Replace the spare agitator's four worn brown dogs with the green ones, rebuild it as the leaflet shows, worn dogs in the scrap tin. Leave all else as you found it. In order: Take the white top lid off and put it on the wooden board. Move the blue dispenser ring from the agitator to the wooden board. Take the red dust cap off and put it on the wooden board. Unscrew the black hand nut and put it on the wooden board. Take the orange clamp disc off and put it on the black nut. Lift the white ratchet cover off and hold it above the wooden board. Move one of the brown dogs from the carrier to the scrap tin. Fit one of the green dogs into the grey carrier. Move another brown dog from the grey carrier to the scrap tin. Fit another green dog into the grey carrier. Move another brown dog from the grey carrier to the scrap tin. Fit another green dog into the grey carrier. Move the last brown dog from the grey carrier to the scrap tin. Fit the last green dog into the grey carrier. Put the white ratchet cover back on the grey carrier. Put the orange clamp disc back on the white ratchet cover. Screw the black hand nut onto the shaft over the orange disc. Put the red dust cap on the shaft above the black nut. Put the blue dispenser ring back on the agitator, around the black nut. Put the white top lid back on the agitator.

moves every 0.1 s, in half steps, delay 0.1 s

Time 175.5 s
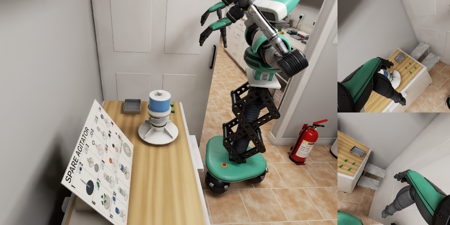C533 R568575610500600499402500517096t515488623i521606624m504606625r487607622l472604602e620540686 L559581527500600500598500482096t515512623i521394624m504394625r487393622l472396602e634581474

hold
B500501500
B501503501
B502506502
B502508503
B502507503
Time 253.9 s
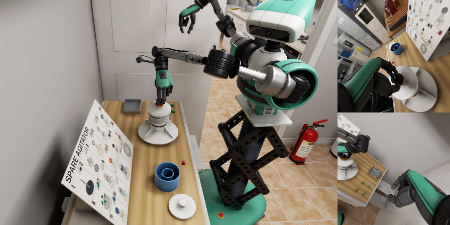C533 R525575559500600500400500491007t515531624i515562625m506544575r490540566l479539559e590575617 L497638478500600500495500600031t515476625i524430626m505431626r490458556l478459551e550575440

L499496501500620500500t500502500i499498499m501495500r500502506l500501504
L499500501499620499500i500500499m501498500l500501504
L500500500499618501500m500501500l501501506
L500500500499618501500i500501500r500500502
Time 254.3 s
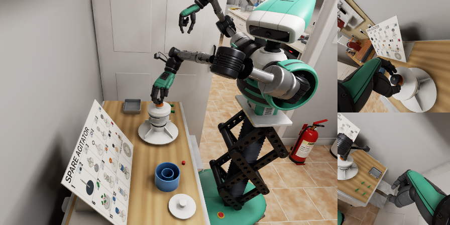C533 R525575559500600499400500491007t515531624i515562625m506544575r490540566l479539559e590575617 L497637478500600500571500570036t515478625i524428625m506427625r490460562l478460555e554567423

L501498499500618500500i500501500r500500502l501501504
L501500499499618499500r500500502l500500502e539510400
L500502497499618499500r500500502
L500502497500614500500r500500502l500500501
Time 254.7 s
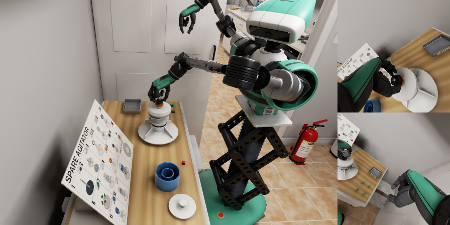C533 R525575558500600500400500491007t515531624i515562625m506544575r490540566l479539559e590576617 L497637478500600499600500495034t515478625i524429625m506429625r490460564l479461559e561569404

L500500497501604499500e528530441
L500502497501594499500
L497502497501590499500
L499504499501588499500
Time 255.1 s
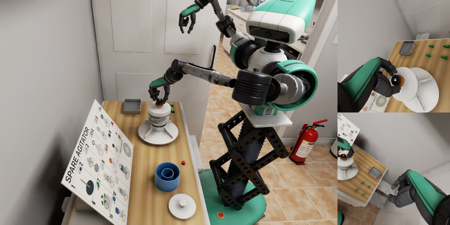C533 R525575558500600500400500491007t515531624i515562625m506544575r490540566l479539559e590576617 L497637478499600499574500433034t515478625i524429625m506429625r490460566l479461560e565576395

L499502499501588496500
L501504499500594497500
L500502500500604497500t500499500
L501502501500612497500
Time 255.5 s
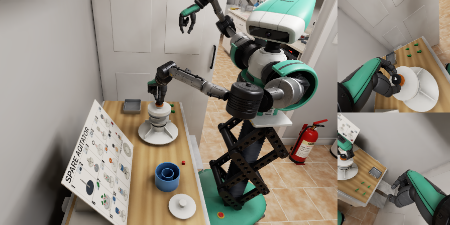C533 R525575558500600500400500491007t515531624i515562625m506544575r490540566l479539559e590576617 L497637478499600499518499402034t515478625i524429625m506429625r490460566l479461560e561587398

L501502501500618497500
L503502503500620497500e450514615
L503500503500620497500
L504498504498600496500
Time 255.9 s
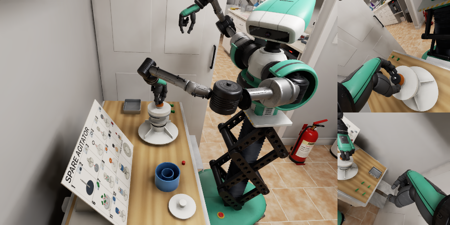C533 R525575558500600500400500491007t515531624i515562625m506544575r490540566l479539559e590575617 L497637478499600501441500419034t515478625i524429625m506429625r490460566l479461560e551591419

L506500503498556496500
hold
L503498497497502500500
hold
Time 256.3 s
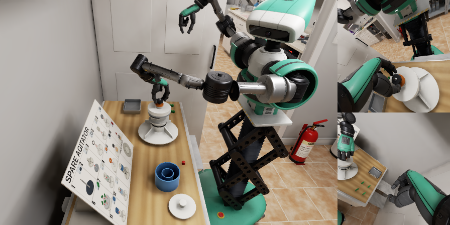C533 R525575559500600500400500491007t515531624i515562625m506544575r490540566l479539559e590575617 L497637478500600501423500436034t515478625i524429625m506429625r490460566l479461560e549591428

hold
L500500500t500497500i500501500m500502500
Lt500494500i500507500m500505500
L499502499i500510500m500505500
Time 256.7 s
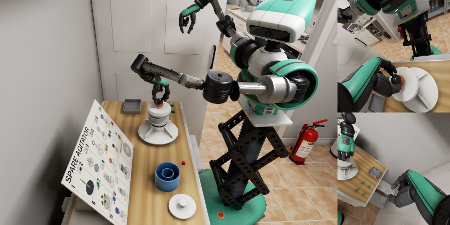C533 R525575559500600500400500491007t515531624i515562625m506544575r490540566l479539559e590575617 L497637478500600500423500436031t515476625i524430625m506431625r490460566l479461560e549591428

Lt500500499i500504500m500505500
L500500500m500505500
L500500500500494500500t500493498i499503499m500502499
L497500500500454500500t501482496i499508498m500505497r500500498l500500498e513498439
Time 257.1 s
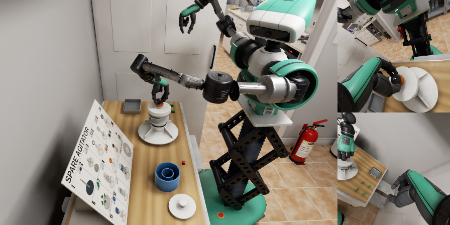C533 R525575559500600500400500491007t515531624i515562625m506544575r490540566l479539559e590575617 L497637478500600500424500435027t515476624i524434625m506435626r490460566l479461560e549592428

L499500499500410500500t502478495i499510498m500507497r500500497l501500497
L499498499501386501500t502479494i499510497m500508497
L499498499501380501500t502478493i498512496m499509496r500500497l501499497e550490379
L499498501501380501500t503476492i497514495m499511495r500500497
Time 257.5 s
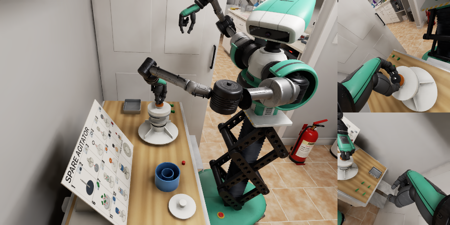C533 R525575558500600500400500491007t515531624i515562625m506544575r490540566l479539559e590575617 L497637478500600498482498402023t515473624i525434625m506434625r490460563l479461557e556591406

L499498501503384503500t503475492m499512495l500500498e550458420
L499496501503394503500r500500497l500500498e544436448
Re499502501 L499496501503404503500m500510496l500500498
L497494503501410501500
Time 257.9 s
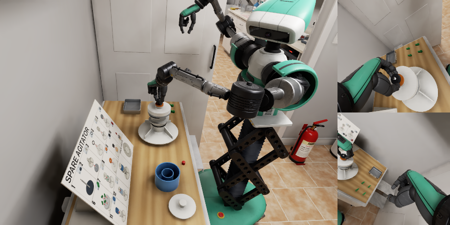C533 R525574558499600500400499491007t515531624i515562625m506544575r490540566l479539559e590575617 L497637478500600499554499416023t515473624i524435625m505436625r490460559l479460554e564580395

L497496503503410503500r500499498l500499498
L497496503501410501500e499464516
L497496503501406501500e487482526
L496494504500396500500i498513496r499499499l500499499
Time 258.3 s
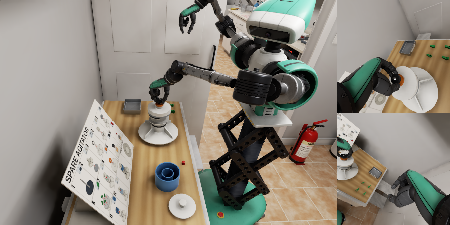C533 R525575558500600500400500491007t515531624i515562625m506544575r490540566l479539559e590576617 L498638478501600500593499463023t514473624i524435625m505435625r490459557l478459552e564573397

L496494504499386501500
L497494506499380501500e459478588
L499494504499380501500t506474491r500498499
L499494504499378501500e461496606
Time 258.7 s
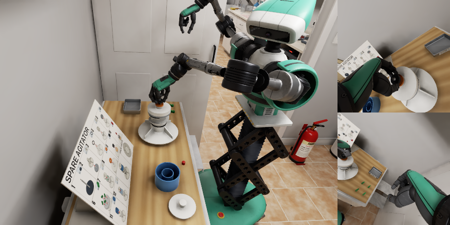C533 R525575558500600500400500491007t515531624i515562625m506544575r490540566l479539559e590576617 L497638478501600500592499540022t512473624i524436625m505435625r490458557l478458552e557570412

L499496504500378500500e467502611
L499494504500378500500
L500494503499378499500t509474492m500512496e479524601
L500496503499378499500
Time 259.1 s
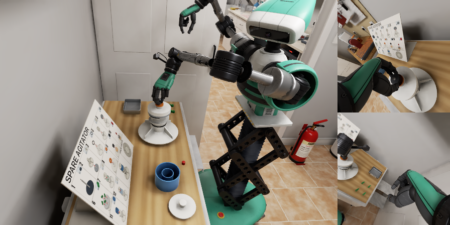C533 R525575558500600500400500491007t515531624i515562625m506544575r490540566l479539559e590576617 L497638477500600501532500595022t512472624i524436625m505434625r490457556l478458551e551573432

L502496504499380499500
Re500500500 L504498501500380497500e497528593
Re500500500 L503496503501400499500t508476491i497515495m500513494e509504585
L500494503500442500500
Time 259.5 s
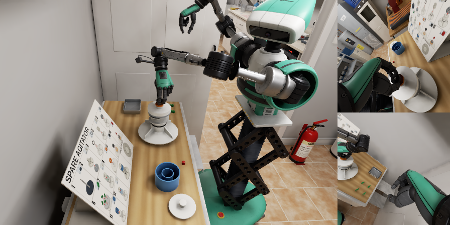C533 R525575559500600500400500491007t515531624i515562625m506544575r490540566l479539559e590576617 L497637478500600499455501589022t516472624i524434626m505435625r490457556l478458551e551577449

hold
hold
hold
L500496500t503481494i498513496m501509496
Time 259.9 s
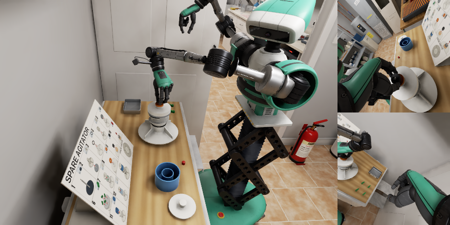C533 R525575559500600500400500491007t515531624i515562625m506544575r490540566l479539559e590576617 L497637478499600499448501585023t516472624i524434626m505434625r490457556l478458551e551578451

Lt501493499i499505499m500504499
Lt500501500i500499500m500499500
L500496500501508499500t500501500
L500498500501546496500t501501500i500498500m500498500e499488469
L500500500500588497500t501502500i500498500m500498500e495486435
L500498503501614499500t500504500i500495500m500496500r500501501l500500501
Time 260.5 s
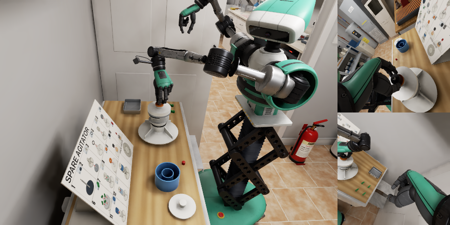C533 R525575559500600500400500491007t515531624i515562625m506544575r490540566l479539559e590576617 L497637477500600499475501597028t517475625i524432626m505432625r490457556l478458551e550576445

L500498503500620500500t499504500i500497500m501496500r500503503e511456418
L501496501500620500500m501498500r500502506l501502505
L501498501499620499500t499501500r500500505l500501503
L501498501499618499500t499500500m501500500r500500504
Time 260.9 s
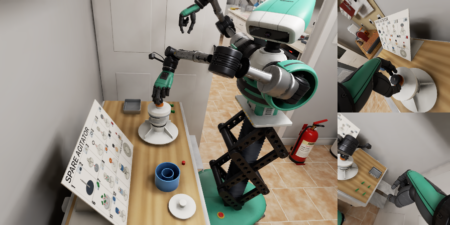C533 R525575559500600500400500491007t515531624i515562625m506544575r490540566l479539559e590576617 L497637478500600500555500584035t516478625i524429626m506429626r490459561l478460555e553568428

L500500500500618500500l501502503
L500500500500618500500r500500502l501502503e535500396
L500500500500620500500r500500502
L501500499500618500500r500500502l500500502e539520408
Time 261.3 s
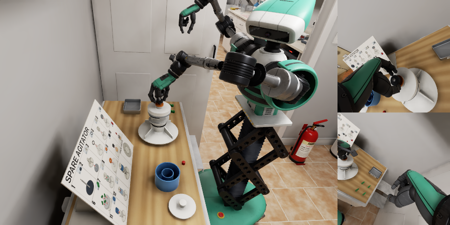C533 R525575558500600500400500491007t515531624i515562625m506544575r490540566l479539559e590576617 L497637478500600499599500516035t515478625i524429626m506429626r490459564l479462558e560568408

L503504497501614499500r500500502
L500502497501604499500
L497500497501594499500r500500501e516536460
L497500497501588499500
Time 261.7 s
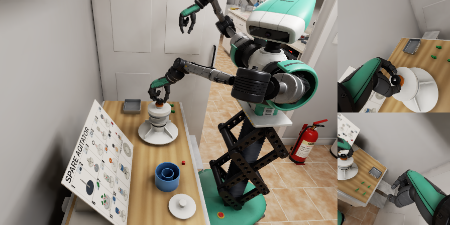C533 R525575558500600500400500491007t515531624i515562625m506544575r490540566l479539559e590576617 L497637478500600499584499445035t515478625i524429626m506429626r490459566l479461559e565574396

L499502499501588499500
L501506499500588497500
L500504497500594497500
L500502500500604497500
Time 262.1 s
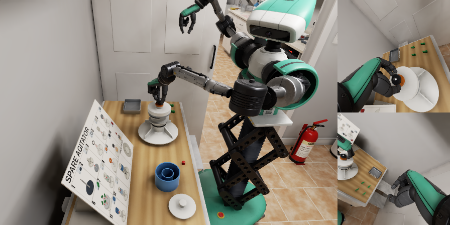C533 R525575558500600500400500491007t515531624i515562625m506544575r490540566l479539559e590576617 L497637478499600498536499407035t515478625i524429626m506429626r490459566l479461559e563584396

L501502501501612496500
L503502503500618497500
L503502503500620497500e446514616
L503500503500622497500
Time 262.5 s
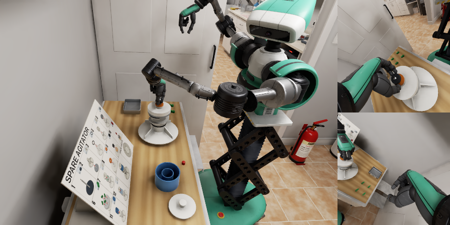C533 R525575558500600500400500491007t515531624i515562625m506544575r490540566l479539559e590576617 L497637478499600500459499409035t515478625i524429626m506429626r490459566l479461559e553591412

L503498503500600497500
L506498503500556497500
hold
hold
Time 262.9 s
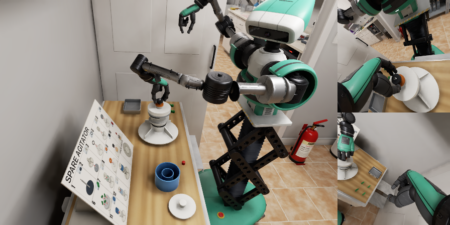C533 R525575559500600499400500491007t515531624i515562625m506544575r490540566l479539559e590576617 L497637478500600501423501436035t515478625i524429626m506429626r490459566l479461559e549592428

L501498499497500500500
Lt500497500i500504500m500503500
Lt500494500i500507500m500505500
L500500500499500499500m500506500
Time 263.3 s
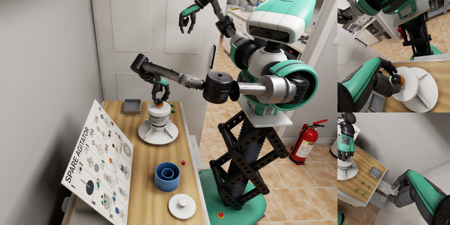C533 R525575558500600500400500491007t515531624i515562625m506544575r490540566l479539559e590576617 L497637478500600500423500436030t515476625i524432626m506431626r490459566l479461559e549591428

Lt499500500i500507500m500506500
Li500502500m500506500
Lt500490497i499506498m500503498r500500499
L499500499499496501500t502478494i498510496m499506496r500500497l501499498
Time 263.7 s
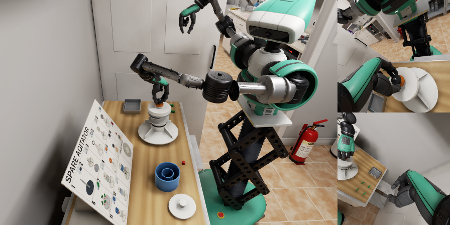C533 R525575559500600500400500491007t515531624i515562625m506544575r490540566l479539559e590576617 L497637478500600499423500436025t515476624i524435626m506436625r490459565l479461559e549591429

L497500497499462501500t503474492i498512496m499508495e508498450
L497500497499420501500t503476493r500500497l501499497
L500498497501394501500t503477493i498514496m500508497r500500497e540496373
L500498497503386503500t503475492i497515495m500509497l500500498
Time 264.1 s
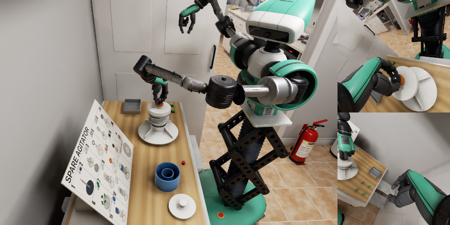C533 R525575559500600500400500491007t515531624i515562625m506544575r490540566l479539559e590576617 L497637478500600498457498410022t514473624i525435626m506436624r490459562l479460556e553591413

L499498499503386503500r500500497l500500498
L497498500503386503500t505476492l500500498e549470415
L497496500503392503500m500510496r500499497l500499498e543448439
L499496501503400503500e536430465
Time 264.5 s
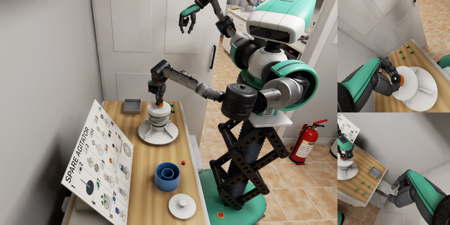C533 R525575558500600500400500491007t515531624i515562625m506544575r490540566l479539559e589576617 L497637478500600499533499406022t514473624i524435626m506436624r490459559l479460554e562585396

L499496501501406501500i497515495r500499497l500499498
L499496501501408501500
L499496501501408501500e502456515
L497496503500402503500t504475491m500508497r499499499l500499499e488482524
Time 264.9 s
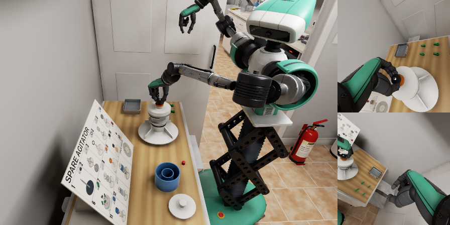C533 R525575558500600500400500491007t515531624i515562625m506544575r490540566l479539559e590576617 L497637478501600499583499444022t514473624i524435626m506437624r490458557l478459552e565573396

L499496504499396501500
L499494504501390501500
L499494504501388501500
L499494504499386501500t507474491m500509496e461482592
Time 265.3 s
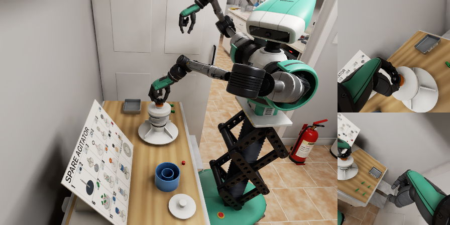C533 R525575558500600500400500491007t515531624i515562625m506544575r490540566l479539559e590576617 L497637477501600500599499514022t513473624i523436625m506436625r490458556l478458551e560571405

L499494504499386501500
L499494504499386501500e465500604
L500496503500386500500e471506604
L500496503499386499500
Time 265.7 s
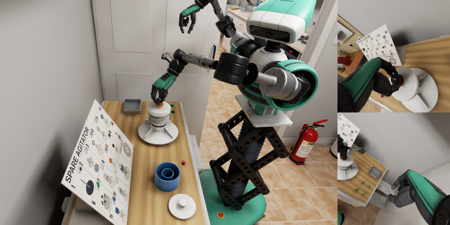C533 R525575558500600500400500491007t515531624i515562625m506544575r490540566l479539559e590576617 L497637477499600500561501579022t514473624i523435625m506436624r490458556l478458551e553570424

L500498503499386499500e481526597
L500500503501386499500
L501500501501390499500
L501500501500424497500e495530553
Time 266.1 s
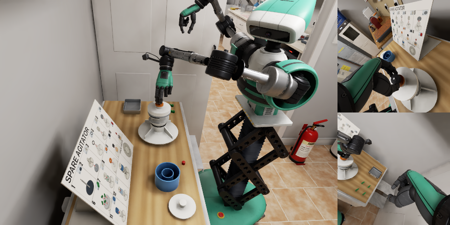C533 R525575559500600500400500491007t515531624i515562625m506544575r490540566l479539559e590576617 L497636477499600499488500599022t514473624i523435626m506436625r490458556l478458551e550577441

L501498501
L501494501
L501494501
L500494500501500499500
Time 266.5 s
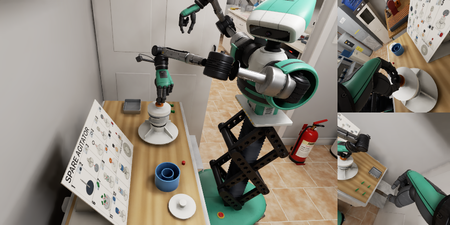C533 R525575559500600500400500491007t515531624i515562625m506544575r490540566l479539559e590576617 L497636477499600499474501597022t515473624i523435626m506436624r490458556l478458551e550578444

hold
hold
L501480501t506477492i498514495m500508497e506480505
L501464501t506479494i498513496m500507498e507470510
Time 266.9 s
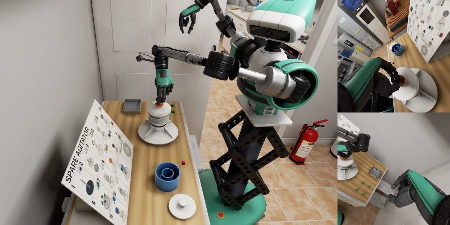C533 R525575559500600500400500491007t515531624i515562625m506544575r490540566l479539559e590576617 L497635477499600499474501597022t515473624i523435626m506436625r490458556l478458551e550576444

L500456503t506481495i499512497m500506498e510466512
L501460501t505483495e507474510
L503474503t503486497i499511497m500503499e505482510
Lt501490498i498511497m500502500
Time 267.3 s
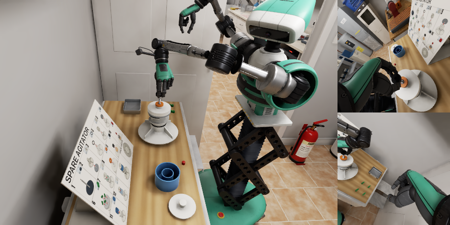C533 R525575558500600500400500491007t515531624i515562625m506544575r490540566l479539559e590576617 L497627477500600499474501596023t518473624i525434626m506436625r490458556l478458551e552571446

Lm500501500
Li498510497
hold
hold
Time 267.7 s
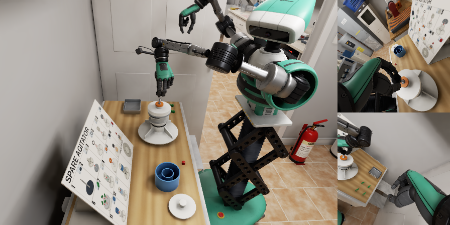C533 R525575558500600500400500491007t515531624i515562625m506544575r490540566l479539559e590576617 L497627478500600499474501596024t517474625i524434626m506436625r490458556l478458551e552571446

Lt501488497
L501498499
hold
hold
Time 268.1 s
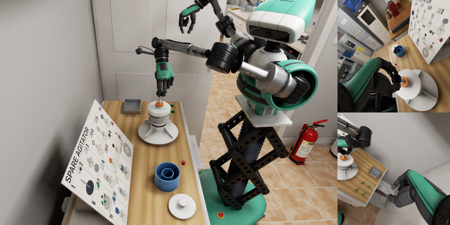C533 R525575558500600500400500491007t515531624i515562625m506544575r490540566l479539559e590576617 L497627477500600499474501597024t516474625i524434626m506436625r490458556l478458551e552570446

hold
L500500500500546500500t501487497i498510497m500503499e502486466
L500500500500592500500
L501496499500618500500t501486496e518450416
